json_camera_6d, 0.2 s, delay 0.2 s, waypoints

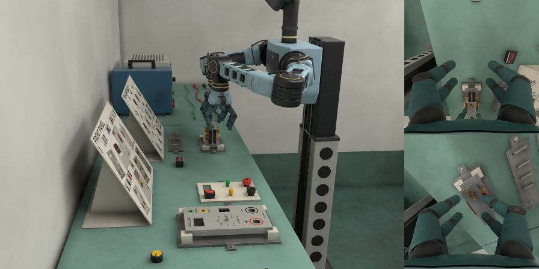R 53 -69 1826, -1 95 31, -90 -15 41, 38, tips 18 -27 131, 19 27 131, -19 27 131, -19 -26 131. L 64 -33 1626, -1 95 31, -100 2 -9, 55, tips 19 36 131, 19 -35 131, -19 -35 131, -19 36 131. Base. Camera 635, 1 -95 -31
{"right": {"position": [0.053, -0.069, 1.826], "rotation": [-0.439, 0.278, -0.854, -0.898, -0.146, 0.414], "gripper": 0.038, "thumb": [0.018, -0.027, 0.131], "index": [0.019, 0.027, 0.131], "middle": [-0.019, 0.027, 0.131], "ring": [-0.019, -0.026, 0.131]}, "left": {"position": [0.064, -0.033, 1.626], "rotation": [0.090, 0.311, -0.946, -0.996, 0.016, -0.089], "gripper": 0.055, "thumb": [0.019, 0.036, 0.131], "index": [0.019, -0.035, 0.131], "middle": [-0.019, -0.035, 0.131], "ring": [-0.019, 0.036, 0.131]}, "base": [0.000, 0.000, 0.000]}

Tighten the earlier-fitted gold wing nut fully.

{"right": {"position": [0.053, -0.060, 1.830], "rotation": [-0.444, 0.273, -0.853, -0.896, -0.149, 0.419], "gripper": 0.038, "thumb": [0.018, -0.027, 0.131], "index": [0.019, 0.028, 0.131], "middle": [-0.019, 0.025, 0.131], "ring": [-0.019, -0.026, 0.131]}, "left": {"position": [0.064, -0.034, 1.626], "rotation": [0.091, 0.311, -0.946, -0.996, 0.011, -0.092], "gripper": 0.056, "thumb": [0.019, 0.036, 0.131], "index": [0.019, -0.036, 0.131], "middle": [-0.019, -0.036, 0.131], "ring": [-0.019, 0.036, 0.131]}, "base": [0.000, 0.000, 0.000]}
